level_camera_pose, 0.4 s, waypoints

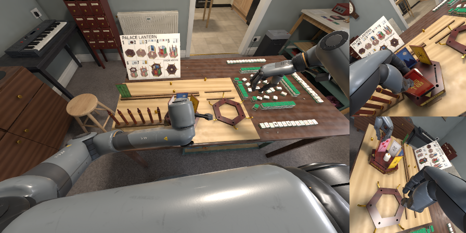R 380 380 392, 0 100 1, -90 -1 44, 11, tips 17 33 123, 25 60 125, 6 60 124, -13 40 67. L 48 469 308, 7 100 6, 2 6 -100, 0, tips 17 -38 123, 24 -53 124, 6 -52 125, -13 -42 57. Base. Head -8 58. Camera 647, 0 84 54, 100 0 0
R595595348500600501410499544011t500500500i500500500m500500500r500500500 L512617327507600506502506400000t500500500i500500500m500500500r500500500 B500500500 E500500

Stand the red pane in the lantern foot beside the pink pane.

R595595348500600501410499544010i500499500m500499500 L512618327508600506502506400000t505469485i499517492m500516491r500501500
